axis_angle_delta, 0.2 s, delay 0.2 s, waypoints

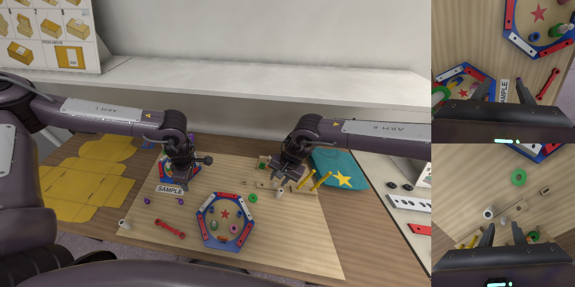R 474 -196 78, 0 0 -100, 49 87 0, 37. L 399 166 100, 0 0 -100, -100 0 0, 58. Base. Camera 135 13 621, 68 11 -73, 16 -99 0

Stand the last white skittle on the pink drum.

right position: 0.0 0.2 0.0; rotation: -0.70 -0.45 -0.55 0.7
left position: 0.0 0.0 -0.1; rotation: -0.36 -0.92 -0.17 0.3
base: 0.0 0.0 0.0
